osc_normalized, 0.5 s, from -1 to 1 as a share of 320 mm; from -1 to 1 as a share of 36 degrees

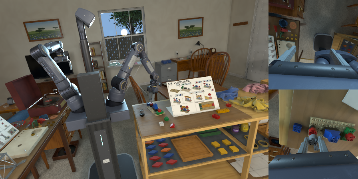R 136 -491 95, -10 24 -97, -92 -39 0, 30. L 352 272 463, 0 0 -100, 0 -100 0, 110. Base. Camera -1106 -119 661, 93 -16 -33, -21 -97 -11

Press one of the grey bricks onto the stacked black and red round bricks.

[0.000, 0.001, -0.054, 0.000, 0.000, 0.000, 1.00, 0.000, 0.000, 0.000, 0.000, 0.000, 0.000, -1.00, 0.000, 0.000, 0.000]
